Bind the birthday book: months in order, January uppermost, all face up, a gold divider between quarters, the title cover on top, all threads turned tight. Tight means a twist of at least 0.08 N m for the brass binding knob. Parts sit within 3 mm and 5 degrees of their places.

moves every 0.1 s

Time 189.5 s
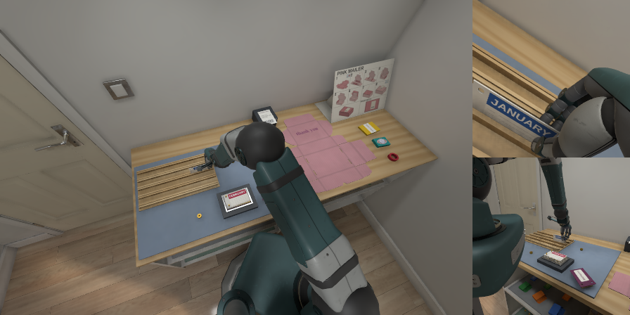C558 R467703367481598494470500596012t515533624i521561625m504559625e514577304 E526557

Ri500496500m500494500
Rt500504500i500495500m500495500
Rt500504500m500495500
Rt500504500i500495500
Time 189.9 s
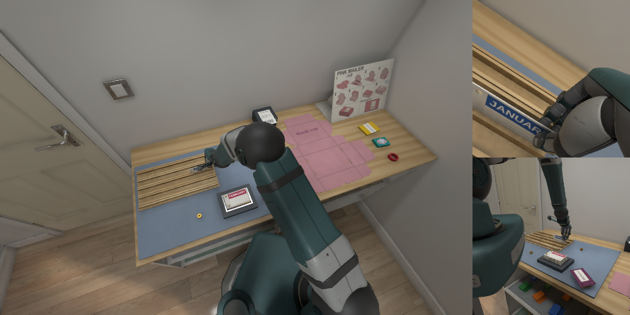C558 R467703367481598494470500596002t515538624i521555625m504553626e514577304 E526557

R500498500t500504500i500495500m501500500
R500491500t500501500i500499500m501499500
R500481499t501508497i500496498m501496498
R501470499t501514494i500492496m500493497
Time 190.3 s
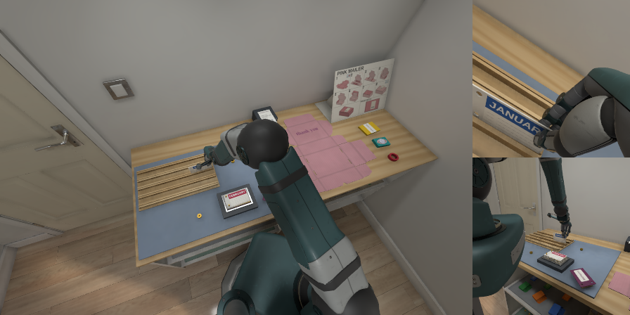C558 R467697367481598494470500596000t515540624i521553625m504553626e515574303 E526557

R502463499t502519492i499489495m500492496
R505462497496501498500
R509468492491501495500i499489495
R514481489488501493500
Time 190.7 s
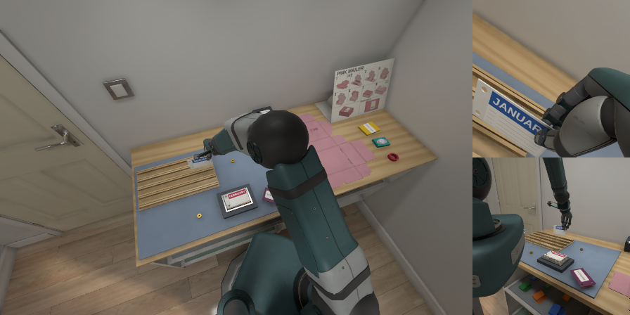C558 R470682365485598486472509596000t515541624i521552625m504552625e519563297 E526557

R517494488485502491500
R518500487484502491500
R518501487484502491500
R518501487484503491500
